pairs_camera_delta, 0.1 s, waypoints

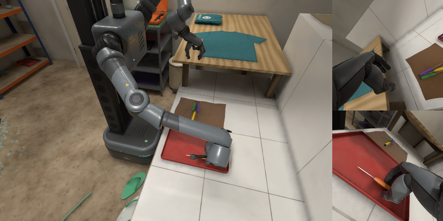R 198 227 841, 3 72 70, 21 -69 70, 28, tips 17 25 124, 26 69 125, 6 69 124, -13 40 67. L 157 -303 994, 5 66 75, -100 -2 8, 42, tips 17 -18 124, 26 -76 125, 6 -76 124, -13 -40 67. Base. Camera 770, -2 -72 -69

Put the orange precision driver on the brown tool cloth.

R: position x=+0 y=+2 z=+2 grip=+1 thumb thumb_x=+0 thumb_y=+0 thumb_z=+0 index index_x=+0 index_y=+0 index_z=+0 middle middle_x=+0 middle_y=+0 middle_z=+0 ring ring_x=+0 ring_y=+0 ring_z=+0 | L: position x=+0 y=+1 z=+0 rotation rx=-0.2 ry=-0.7 rz=+0.2 grip=+1 thumb thumb_x=+0 thumb_y=+0 thumb_z=+0 index index_x=+0 index_y=-1 index_z=+0 middle middle_x=+0 middle_y=-1 middle_z=+0 ring ring_x=+0 ring_y=+0 ring_z=+0 | base forward=+0 left=+0 turn_left=+0.0
